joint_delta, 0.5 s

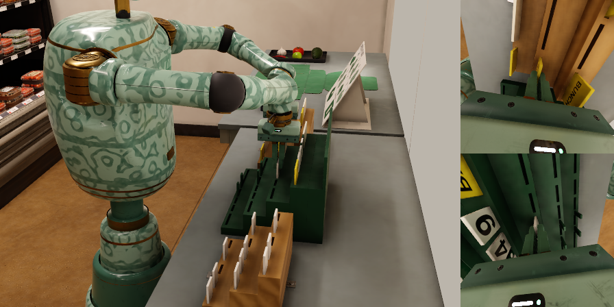R joints 92 4 -104 81 -116 90 -40, 449 29 149, 0 0 -100, -100 0 0, 4. L joints 75 64 -91 106 -130 90 -73, 417 341 104, 0 1 -100, 100 0 0, 4. Torso joints 415. Base. Camera 610 -1361 778, -19 90 -39, 98 20 -1

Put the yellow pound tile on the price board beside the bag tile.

R512505504508506509498520 L528511506518506535487496
